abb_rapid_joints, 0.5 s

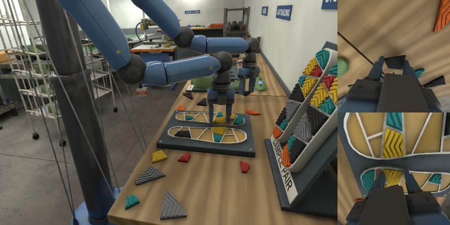R joints -30 21 74 0 -95 109, 497 29 37, 0 1 -100, -98 -20 0, 55. L joints 15 35 52 0 -87 -62, 614 361 44, 0 0 -100, -74 -68 0, 54. Torso joints 791. Base. Camera 525 -781 432, -25 88 -41, 97 26 -5
T_ROB_R: MoveAbsJ [-30.3,20.8,74.0,0.3,-94.7,108.7], vmax, fine, tool0;
T_ROB_R: g_MoveTo 55.3;
T_ROB_L: MoveAbsJ [15.1,35.0,52.1,-0.3,-87.1,-62.5], vmax, fine, tool0;
T_ROB_L: g_MoveTo 54.0;
Set_torso [790.9];
Set_base [0.0,0.0,0.0];

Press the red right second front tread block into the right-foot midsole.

T_ROB_R: MoveAbsJ [-23.3,19.6,78.4,0.4,-98.1,88.8], vmax, fine, tool0;
T_ROB_L: MoveAbsJ [7.8,17.9,81.9,-0.1,-99.8,-19.6], vmax, fine, tool0;
T_ROB_L: g_MoveTo 44.4;
Set_base [0.0,-0.2,0.0];
